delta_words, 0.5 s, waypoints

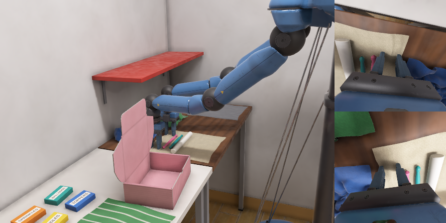R -15 629 1577, 0 100 0, 91 0 -42, 33. L -88 629 1416, 0 100 0, -91 0 42, 32. Base. Camera 642, -1 31 95, 100 5 0

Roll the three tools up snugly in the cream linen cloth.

R down 3 tipleft 1 close 6 L down 3 tipaway 0 close 5 B500500500
